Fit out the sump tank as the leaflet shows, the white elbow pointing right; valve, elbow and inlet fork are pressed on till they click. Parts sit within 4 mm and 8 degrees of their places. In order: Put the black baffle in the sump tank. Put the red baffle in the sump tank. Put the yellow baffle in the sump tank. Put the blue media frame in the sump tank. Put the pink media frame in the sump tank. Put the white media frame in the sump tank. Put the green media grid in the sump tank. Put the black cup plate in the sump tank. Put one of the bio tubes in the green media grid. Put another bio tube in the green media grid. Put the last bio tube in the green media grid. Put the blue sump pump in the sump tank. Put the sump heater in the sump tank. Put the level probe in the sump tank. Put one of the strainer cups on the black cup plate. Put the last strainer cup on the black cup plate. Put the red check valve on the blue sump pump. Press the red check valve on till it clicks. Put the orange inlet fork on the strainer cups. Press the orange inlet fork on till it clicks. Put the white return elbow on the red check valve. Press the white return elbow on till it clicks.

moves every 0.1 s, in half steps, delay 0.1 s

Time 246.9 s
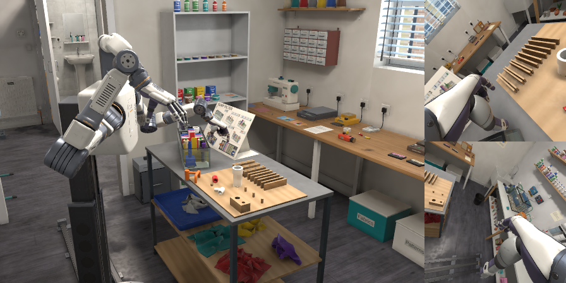C519 R465583539500600500600500500096t515488623i521606624m504606625r487607622l472604602e399596502 L513670750500600500402500480052t515499624i515408625m507457574r490460566l479461560e413648765

L541506397497524499500
L541506397499524498500
L541506397500522500500
L541506397500522500500
L541508399499522498500
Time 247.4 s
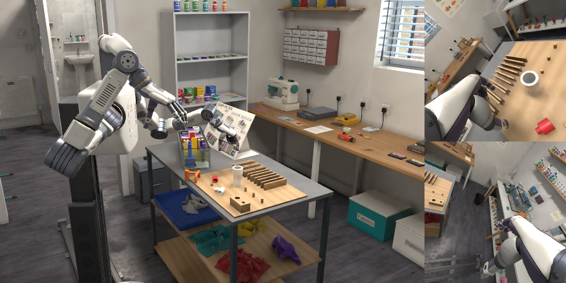C519 R465583539500600500600500500096t515488623i521606624m504606625r487607622l472604602e399596502 L523671724500600500400500500052t515499624i515408625m507457574r490460566l479461560e430653754

L539518404499520498500
L531528419500516500500
L518538450500510500500
L508540479
L501526497497502499500
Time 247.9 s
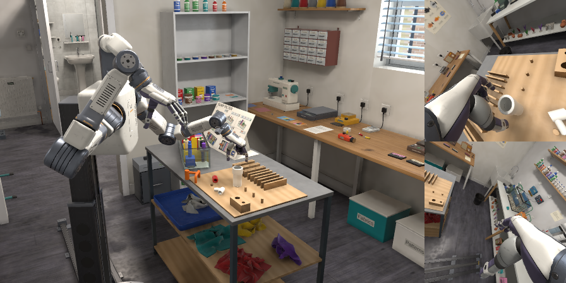C519 R465583538500600500600500500096t515488623i521606624m504606625r487607622l472604602e399596502 L533676699499600500402499517052t515499624i515408625m507457574r490460566l479461560e442657742

hold
L499500503500500500500
hold
hold
hold
